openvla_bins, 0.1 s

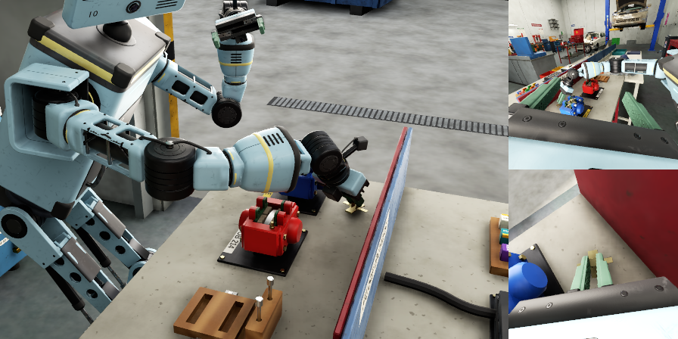R 232 69 1326, 47 50 73, 70 30 -65, 12. L -39 -344 1485, 8 51 -85, -96 28 9, 110. Base. Camera 1573, 0 -89 -45

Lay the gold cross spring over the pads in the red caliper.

128 113 120 128 133 131 1 128 128 128 128 128 128 255 128 128 128
